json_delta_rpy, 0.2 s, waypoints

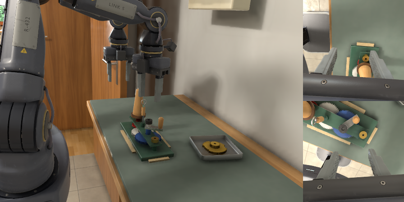R 423 -69 1088, 0 0 -100, 43 -90 0, 54. L 408 202 1077, 0 0 -100, 100 -7 0, 60. Base. Camera 106 -772 1330, 40 86 -32, 91 -40 5

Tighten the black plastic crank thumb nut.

{"right": {"position": {"x": -20.1, "y": -41.4, "z": 5.5}, "rotation": {"roll": 0.0, "pitch": 0.1, "yaw": 8.5}, "grip": 0.54}, "left": {"position": {"x": -0.2, "y": -0.5, "z": 0.3}, "rotation": {"roll": 0.1, "pitch": 0.0, "yaw": 0.0}}}
